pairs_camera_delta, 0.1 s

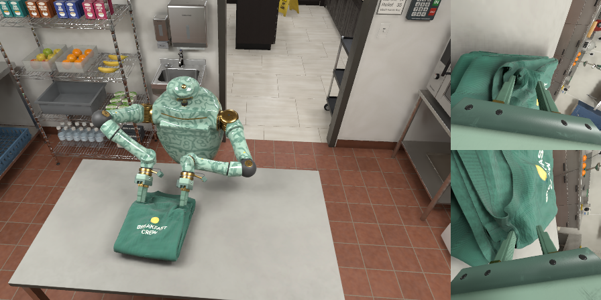R -411 243 1547, -12 98 -18, -11 -19 -98, 43. L -203 262 1531, -12 98 -18, -11 -19 -98, 44. Base. Camera 1297, 0 -75 -66

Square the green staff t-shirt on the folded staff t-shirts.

R: position x=+0 y=+0 z=+0 rotation rx=+0.8 ry=+0.1 rz=-0.1 | L: position x=+0 y=+1 z=+0 rotation rx=+0.8 ry=+0.1 rz=-0.1 | base forward=+0 left=+0 turn_left=+0.0
